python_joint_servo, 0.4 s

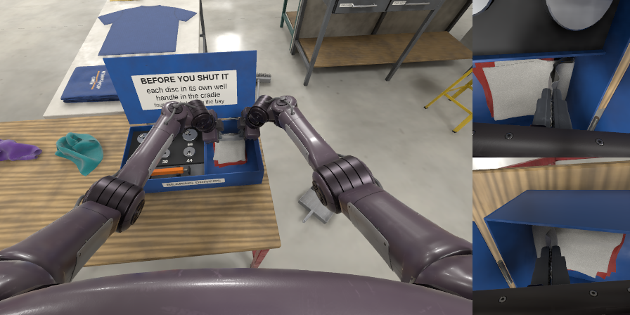R joints 50 -2 -23 30 -41 -46 -39, 686 -22 83, 28 30 -91, -94 -9 -32, 2. L joints 42 4 -24 46 -43 -50 -26, 676 68 83, 33 -25 -91, 94 9 32, 2. Torso joints 911. Base. Head 0 56. Camera 130 0 749, 55 0 -83, 0 -100 0
right.servo_j([0.876, -0.040, -0.410, 0.532, -0.720, -0.810, -0.685])
right.gripper.move(0.002)
left.servo_j([0.739, 0.078, -0.420, 0.800, -0.753, -0.879, -0.455])
left.gripper.move(0.002)
torso.move(0.911)
base.move(0.000, 0.000, 0.000)
head.move(-0.001, 0.979)

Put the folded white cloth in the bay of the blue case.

right.servo_j([0.811, -0.039, -0.358, 0.583, -0.780, -0.903, -0.653])
left.servo_j([0.697, 0.069, -0.375, 0.808, -0.840, -0.932, -0.402])
left.gripper.move(0.003)
